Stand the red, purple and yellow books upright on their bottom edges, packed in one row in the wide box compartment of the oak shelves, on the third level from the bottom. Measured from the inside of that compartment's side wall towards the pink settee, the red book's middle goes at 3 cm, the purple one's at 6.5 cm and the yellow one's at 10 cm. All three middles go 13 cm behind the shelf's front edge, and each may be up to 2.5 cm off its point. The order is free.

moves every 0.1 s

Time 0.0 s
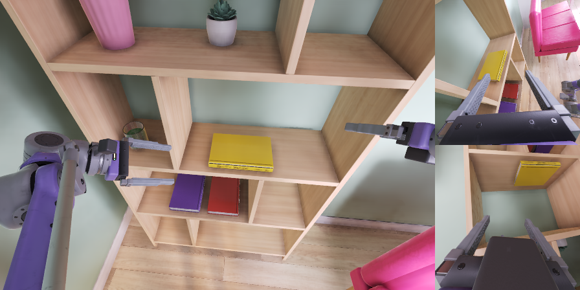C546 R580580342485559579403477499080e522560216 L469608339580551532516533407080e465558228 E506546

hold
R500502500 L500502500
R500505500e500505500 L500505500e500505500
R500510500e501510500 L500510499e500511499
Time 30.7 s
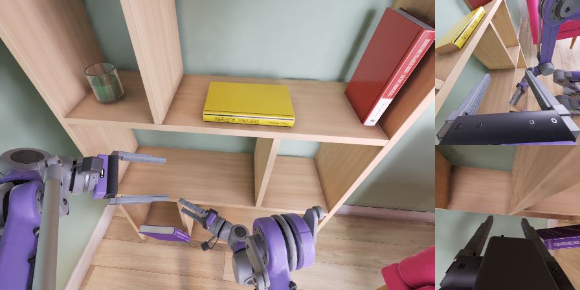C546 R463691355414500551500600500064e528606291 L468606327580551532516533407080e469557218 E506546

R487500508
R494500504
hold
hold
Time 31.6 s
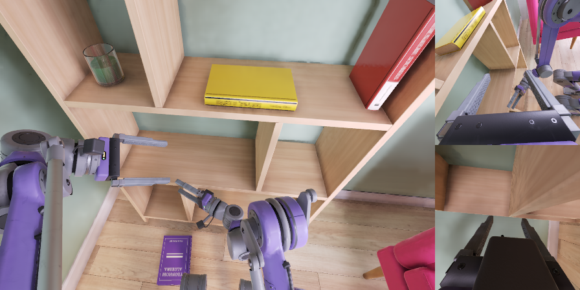C552 R459689360414500552500600500064e527605292 L469604329581551531515533407080e469556220 E506552

E509567
E506549
hold
hold
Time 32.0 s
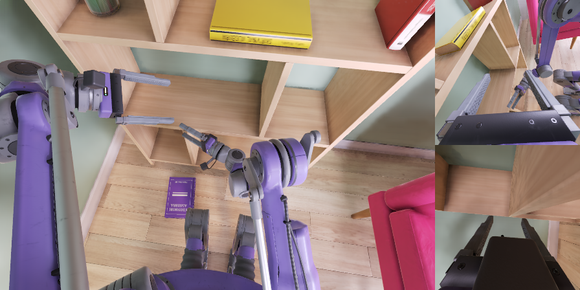C564 R462686363416500554500600500064e528603294 L471602332581551529513533406080e468553223 E508564

hold
hold
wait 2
R505495498501501499475
R513488496502502496500
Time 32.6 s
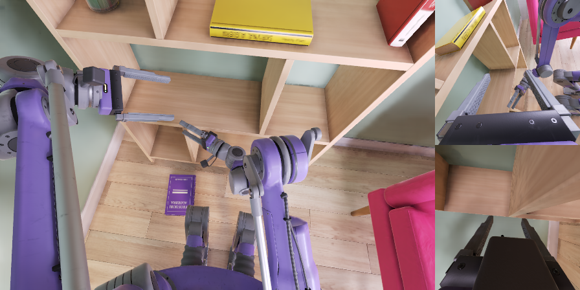C564 R462686363416500554500600500064e529602293 L471602332581551529513533406080e468553223 E508564

R523478493503504493500
R532470490504505490500
R537466489505506488500
R540465490506507488500
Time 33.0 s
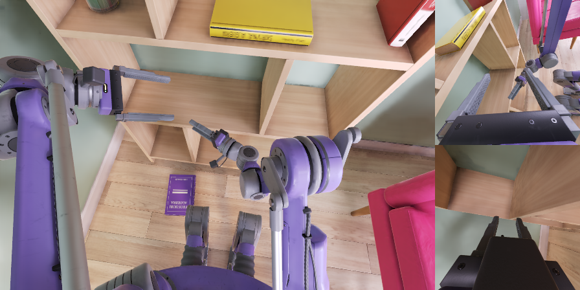C564 R476674359421509560515599506039e535585284 L471602332581551529513533406080e468553223 E508564

R540464491506507488500
R541464491506508487500
R542465492506508487500
R542465492506508488500
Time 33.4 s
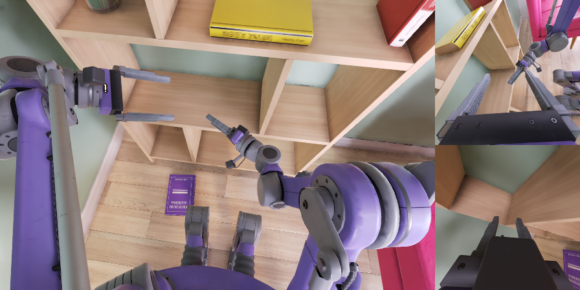C564 R494658356431518570535593512039e542566264 L471602332581551529513533406080e468553223 E508564

R543465492507509488500
R543465491507509487500
R543465491506509487500
R543465491506509487500
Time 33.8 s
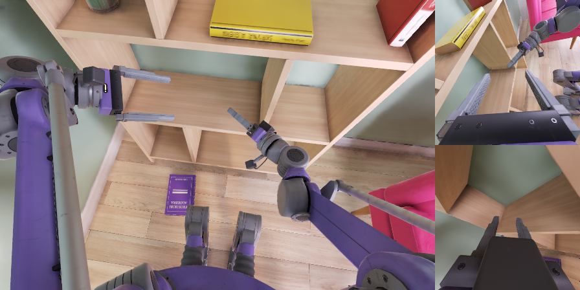C564 R510645352442523578552584514039e543554237 L471602332581551529513533406080e468553223 E508564

R543465492507509487500
R543464492507509487500
R543463493506509487500
R544463494506509487500
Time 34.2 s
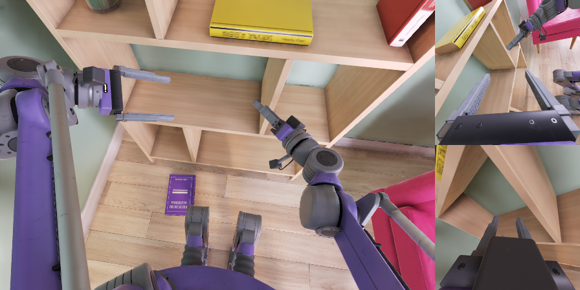C564 R529629348458525587570571513039e537552212 L471602332581551529513533406080e468553223 E508564

R544462496506510486500
R543462497505510486500
R542461497505510487500
R542460497505510487500
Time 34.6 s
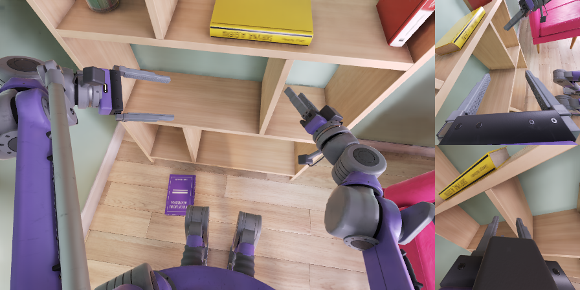C564 R551610346478526594586551506039e528554198 L471602332581551529513533406080e468553223 E508564

R541459497505510486500
R541459498504510486500
R541459499504510487500
R541458500504510487500
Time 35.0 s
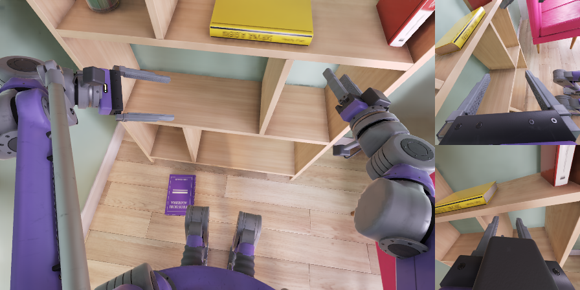C564 R566595345494524597594535497039e520557195 L471602332581551529513533406080e468553223 E508564

R541458500503509487500
R541458500503509487500
R540457500503510487500
R539458501502510487500
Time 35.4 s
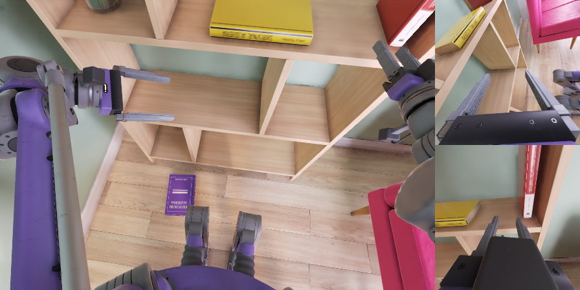C564 R586574344514519597598514483039e516557200 L471602332581551529513533406080e468553223 E508564

R537463506502509488500
R534470512502507490500
R523484518501505494500
R512496520
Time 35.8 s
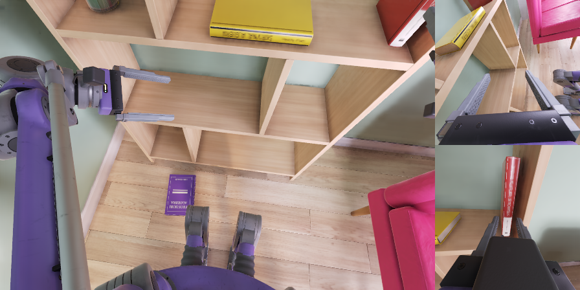C564 R599562348526514596597501474039e520554208 L471602332581551529513533406080e468553223 E508564

R505501516
R503501509
hold
R500500501
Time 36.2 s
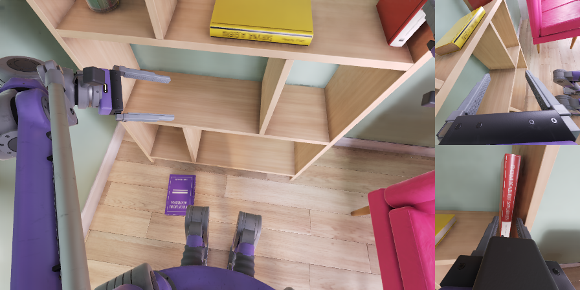C564 R601562354527514595596500473039e523553211 L471602332581551529513533406080e468553223 E508564

hold
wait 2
R500500502
R501500504
R502500506
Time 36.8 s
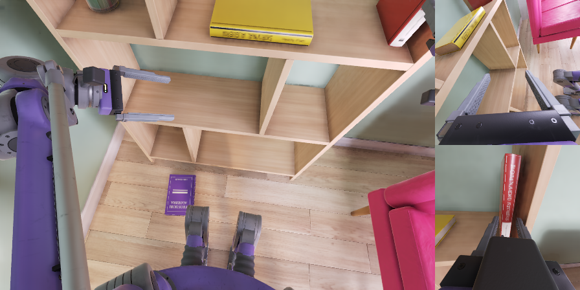C564 R602562355527514595596500473039e524553211 L471602332581551529513533406080e468553223 E508564

R502500506
R502500505
R502500505
R501500505
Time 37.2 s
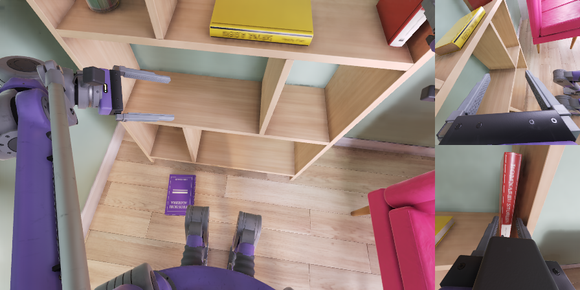C564 R602562357527514595596500473039e526553213 L471602332581551529513533406080e468553223 E508564

R501501506
R502500506
R502500506
R501500505
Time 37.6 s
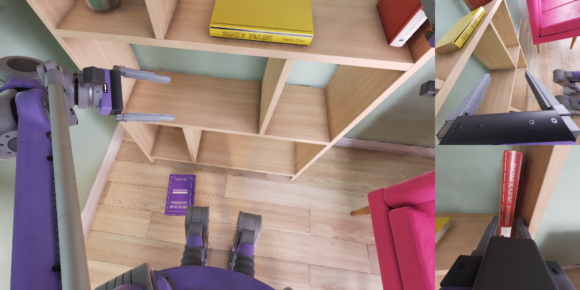C564 R603562360527514595596500473039e527552215 L471602332581551529513533406080e468553223 E508564

R500500505
R500500505
R501500506
R501500506
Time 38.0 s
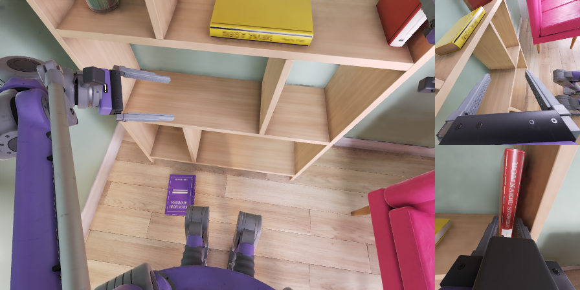C564 R603562362527514595596500473039e529552217 L471602332581551529513533406080e468553223 E508564

R501500506
R501500505
R501500505
R501500506
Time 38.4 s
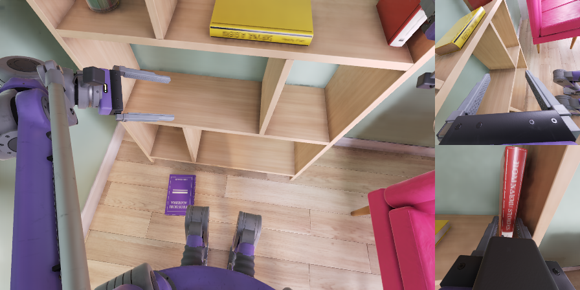C564 R604562364527514595596500473039e530552218 L471602332581551529513533406080e468553223 E508564

R501500506
R501500505
R501500505
R500500505
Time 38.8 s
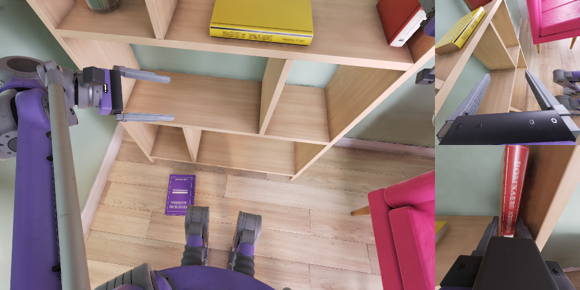C564 R604562367527514595596500473039e532552220 L471602332581551529513533406080e468553223 E508564

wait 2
R500500500
hold
R500500500500500500461
hold
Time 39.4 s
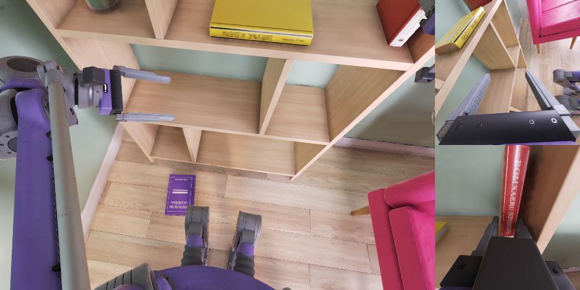C564 R604562368527514595596500473039e532552220 L471602332581551529513533406080e468553223 E508564

hold
hold
hold
hold
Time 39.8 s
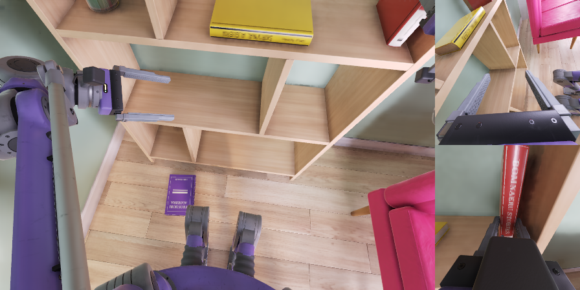C564 R604562368527514595596500473035e532552220 L471602332581551529513533406080e468553223 E508564

R500500500500499500500
R500500500500497500500
R500500501500497500500
R500500501500497500500
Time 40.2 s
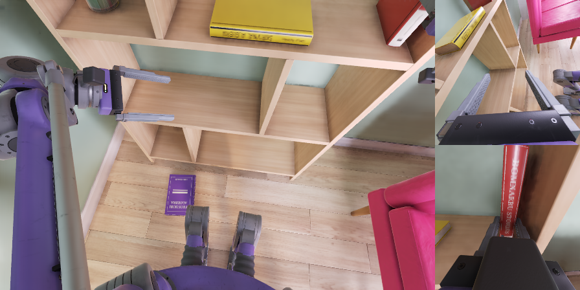C564 R604562368523514596597500477033e532552221 L471602332581551529513533406080e468553223 E508564

R500500500500497500500
R500500500500498500500
R500500498
R499500495500500500500
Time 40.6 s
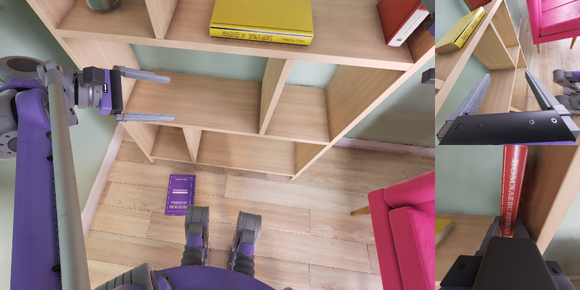C564 R603562368519514597598500481032e532552222 L471602332581551529513533406080e468553223 E508564

R498500490
R497500483500499500500
R496500479
R496500478500499500500
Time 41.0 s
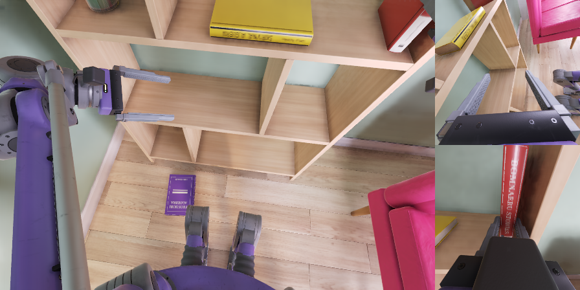C564 R602562362518514597598500482032e528552218 L471602332581551529513533406080e468553223 E508564

R496500478500499500500
R495500478500498500500
R495500478
R496500479500499500500
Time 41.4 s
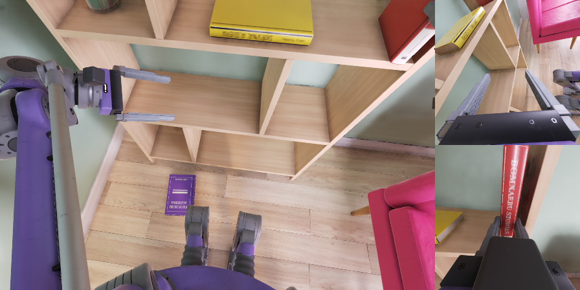C564 R600562352515514598599500484032e522554214 L471602332581551529513533406080e468553223 E508564

R496500480500499500500
R497500481500499500500
R498500485500499500500
R498500491
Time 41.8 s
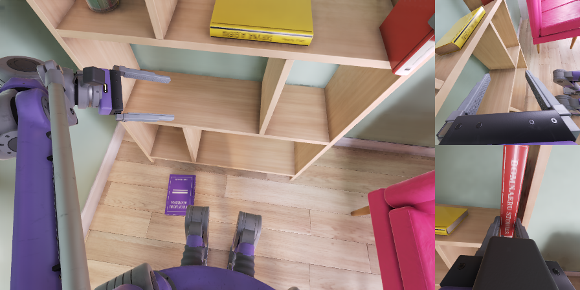C564 R599562345514514598599500486032e516555211 L471602332581551529513533406080e468553223 E508564

R499500495
hold
hold
hold
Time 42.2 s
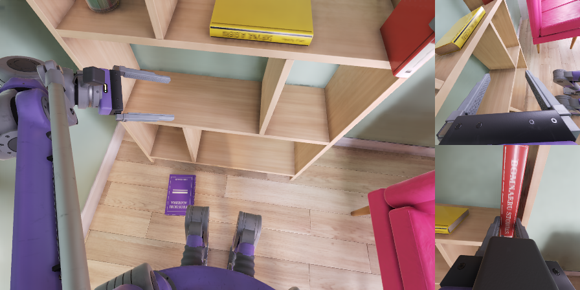C564 R599562343514513598599500486032e515555211 L471602332581551529513533406080e468553223 E508564

R500500499499500500511
hold
hold
hold
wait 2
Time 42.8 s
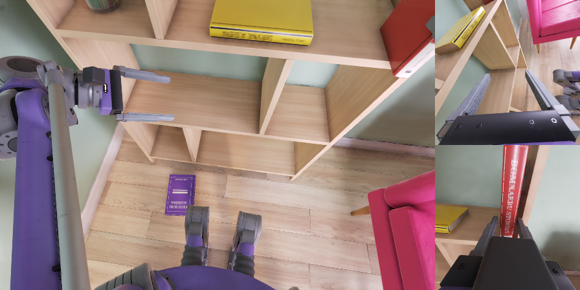C564 R599562343514514598599500486043e515555211 L471602332581551529513533406080e468553223 E508564

R500500503
R501500507
R502500512
R502501518
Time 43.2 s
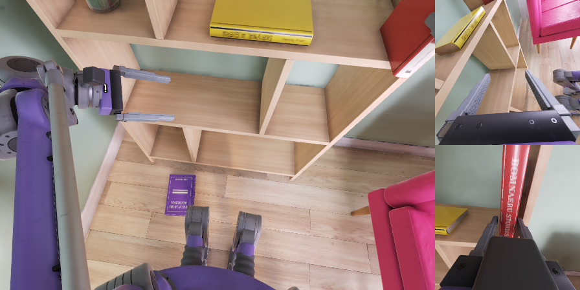C564 R599562345514514598599500486043e517555212 L471602332581551529513533406080e468553223 E508564

R503501522
R503501521
R503501517
R502500511
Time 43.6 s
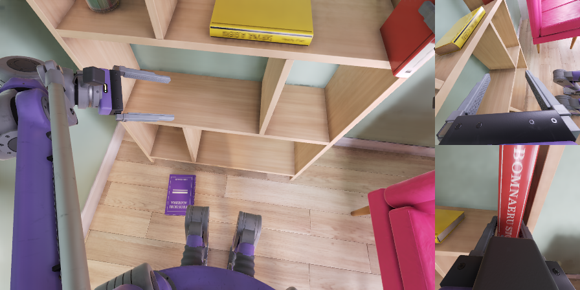C564 R600562355514514598599500486043e524553215 L471602332581551529513533406080e468553223 E508564

R501500506
hold
hold
hold
R500500500501500500460
